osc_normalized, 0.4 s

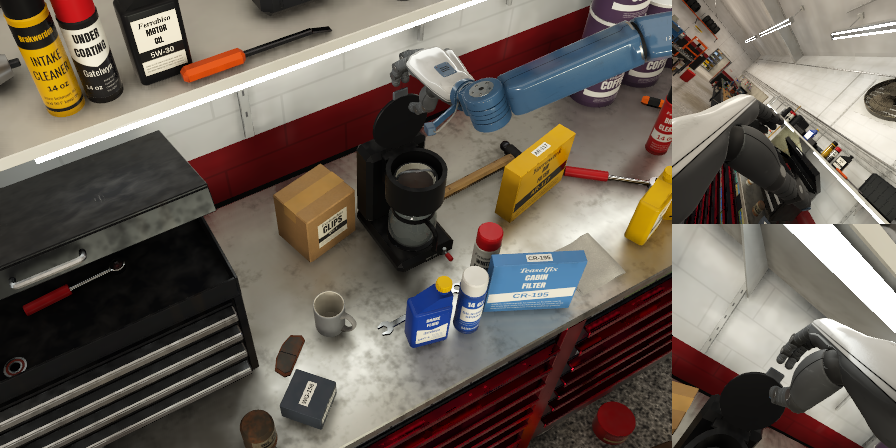R 517 -1046 492, 0 -57 -82, 1 -82 57, 46, tips 21 33 177, 33 100 178, 9 100 178, -14 57 94, -30 56 84. L 743 89 680, 8 -99 6, -95 -10 -28, 136, tips 21 15 175, 30 -148 177, 6 -149 178, -18 -150 173, -40 -147 146. Camera 1228 -21 1530, -28 -57 -77, -88 48 -3

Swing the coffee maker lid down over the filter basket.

[0.004, -0.095, -0.230, -0.003, 0.004, 0.011, 0.32, 0.000, 0.000, 0.000, 0.000, 0.000, 0.000, 0.000, 0.000, 0.000, 0.000, 0.000, 0.000, 0.000, 0.000, 0.000, 0.002, -0.005, 0.000, 0.000, 0.000, 0.000, -1.00, 0.000, 0.000, 0.000, 0.000, 0.000, 0.000, 0.000, 0.000, 0.000, 0.000, 0.000, 0.000, 0.000, 0.000, 0.000]
